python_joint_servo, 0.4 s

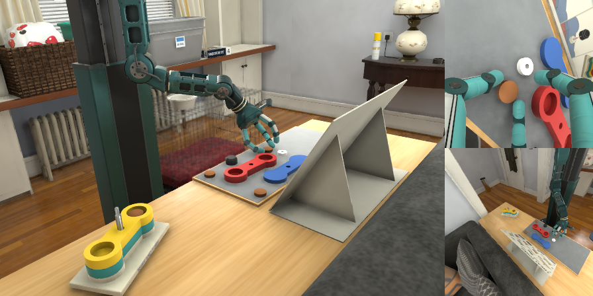R joints -46 -9 89 15 -42 84, 382 232 37, 71 1 -70, 36 -86 36, 48, tips 0 -33 153, 28 16 152, -28 16 152. Torso joints 752. Base. Camera 1026 -680 490, -63 67 -38, 74 67 -5
arm.servo_j([-0.800, -0.151, 1.549, 0.254, -0.734, 1.457])
arm.gripper.move(0.048)
arm.move_thumb(0.000, -0.033, 0.153)
arm.move_index(0.028, 0.016, 0.152)
arm.move_middle(-0.028, 0.016, 0.152)
torso.move(0.752)
base.move(0.000, 0.000, 0.000)

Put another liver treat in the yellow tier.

arm.servo_j([-0.800, -0.148, 1.526, 0.261, -0.715, 1.450])
arm.gripper.move(0.024)
arm.move_thumb(0.000, -0.022, 0.149)
arm.move_index(0.016, 0.009, 0.148)
arm.move_middle(-0.016, 0.010, 0.148)
